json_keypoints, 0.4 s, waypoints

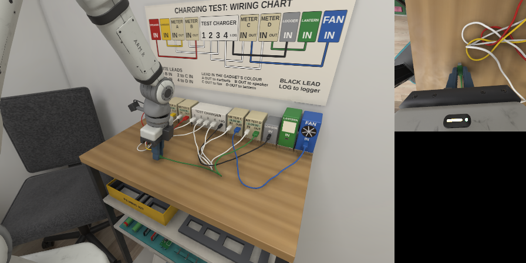R 441 -230 15, 9 13 -99, 83 -56 0, 12. Base. Camera -108 -260 398, 85 -16 -50, -21 -98 -5
{"arm": {"points": [430.0, -245.8, 133.0, 427.8, -220.8, 14.6, 454.5, -239.0, 14.6]}, "base": [0.0, 0.0, 0.000]}

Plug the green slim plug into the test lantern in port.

{"arm": {"points": [421.5, -243.8, 138.3, 423.3, -221.4, 19.9, 441.5, -234.0, 19.9]}, "base": [0.0, -0.1, 0.000]}
